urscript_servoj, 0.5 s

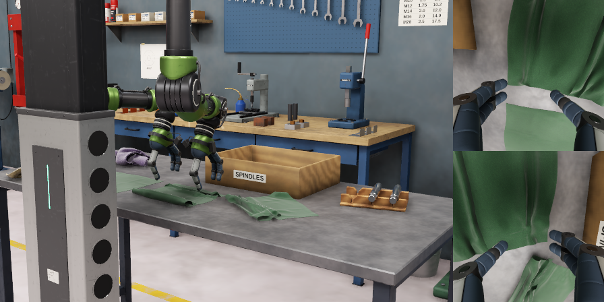R joints -23 -10 95 12 -111 26, 340 -97 57, 19 0 -98, 98 -1 19, 67, tips 0 -42 146, 12 41 147, -12 41 147. L joints -22 -7 93 11 -113 23, 359 98 59, 19 0 -98, -98 2 -19, 69, tips 0 44 145, 12 -42 147, -12 -43 147. Torso joints 839. Base. Camera -1028 -1197 458, 79 59 -17, 60 -80 0
servoj([-0.4080, -0.1725, 1.6607, 0.2140, -1.9452, 0.4543]) # right
rq_move(120) # right
set_thumb([0.000, -0.042, 0.146]) # right
set_index([0.012, 0.041, 0.147]) # right
set_middle([-0.012, 0.041, 0.147]) # right
servoj([-0.3839, -0.1270, 1.6238, 0.1876, -1.9678, 0.3932]) # left
rq_move(115) # left
set_thumb([0.000, 0.044, 0.145]) # left
set_index([0.012, -0.042, 0.147]) # left
set_middle([-0.012, -0.043, 0.147]) # left
set_torso([0.839])
set_base([0.000, 0.000, 0.0000])

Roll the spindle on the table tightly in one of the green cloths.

servoj([-0.3713, -0.0949, 1.5420, 0.2316, -1.9851, 0.4191]) # right
rq_move(119) # right
set_index([0.012, 0.042, 0.147]) # right
set_middle([-0.012, 0.042, 0.147]) # right
servoj([-0.3634, -0.0680, 1.5148, 0.2073, -1.9917, 0.3730]) # left
rq_move(118) # left
set_thumb([0.000, 0.043, 0.145]) # left
set_middle([-0.012, -0.042, 0.146]) # left
set_base([0.000, 0.000, 0.0001])
